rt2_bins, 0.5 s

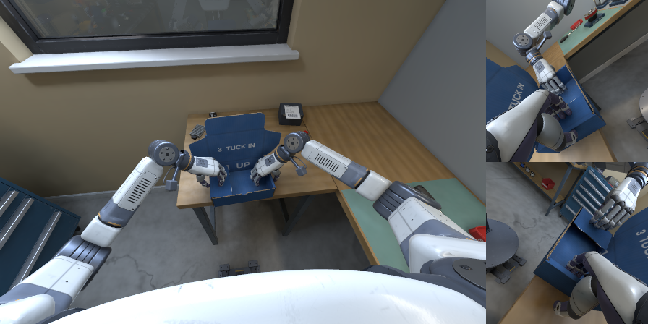R 492 -152 880, 1 -8 -100, -7 99 -8, 60, tips 15 9 124, 21 85 125, 3 84 125, -13 85 121, -28 87 109. L 468 62 941, 1 -7 -100, -7 99 -7, 31, tips 15 -24 125, 22 -70 126, 4 -70 125, -12 -70 121, -28 -72 109. Base. Head -7 52. Camera 122 -9 1502, 61 -7 -79, -12 -99 0

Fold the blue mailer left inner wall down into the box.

0 128 128 128 128 128 128 91 128 128 128 128 128 128 129 128 128 128 128 128 128 128 128 128 128 97 135 129 128 174 128 128 128 127 128 127 128 128 128 128 128 128 128 128 128 128 128 128 128 128
